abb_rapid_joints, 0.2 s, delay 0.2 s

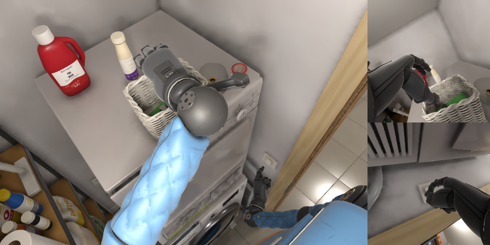R joints 6 7 -45 42 -74 -102 99, 315 -383 1038, 1 -93 -37, 67 -27 69, 0, tips 35 77 94, 30 110 120, 6 40 65, -13 38 60. L joints 141 8 -83 70 -104 79 -112, 491 -41 1905, 52 -21 -83, -85 1 -53, 68, tips 17 -4 124, 27 -89 124, 6 -89 124, -16 -89 121. Torso joints 761. Camera 137 153 2294, 49 -29 -82, -63 -77 -10
T_ROB_R: MoveAbsJ [6.2,7.4,-44.6,42.0,-73.6,-101.5,98.8], vmax, fine, tool0;
T_ROB_R: g_MoveTo 0.0;
T_ROB_R: Set_thumb [35.5,77.1,94.4];
T_ROB_R: Set_index [29.5,110.1,120.4];
T_ROB_R: Set_middle [5.6,39.9,64.6];
T_ROB_R: Set_ring [-13.0,37.8,59.6];
T_ROB_L: MoveAbsJ [140.8,7.9,-83.0,70.1,-104.1,78.5,-112.2], vmax, fine, tool0;
T_ROB_L: g_MoveTo 68.2;
T_ROB_L: Set_thumb [16.9,-4.3,123.7];
T_ROB_L: Set_index [27.4,-88.9,124.4];
T_ROB_L: Set_middle [5.6,-89.2,124.3];
T_ROB_L: Set_ring [-16.3,-88.8,121.0];
Set_torso [761.3];

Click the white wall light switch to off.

T_ROB_R: MoveAbsJ [5.8,9.9,-43.8,43.2,-72.8,-99.8,99.3], vmax, fine, tool0;
T_ROB_R: Set_thumb [36.0,77.1,95.1];
T_ROB_R: Set_index [29.6,110.1,120.4];
T_ROB_R: Set_middle [5.6,40.0,65.1];
T_ROB_R: Set_ring [-13.0,37.1,60.2];
T_ROB_L: g_MoveTo 68.0;
T_ROB_L: Set_thumb [16.8,-4.2,123.6];
T_ROB_L: Set_index [27.1,-88.8,124.1];
T_ROB_L: Set_middle [5.6,-89.5,124.2];
T_ROB_L: Set_ring [-16.1,-89.0,121.0];
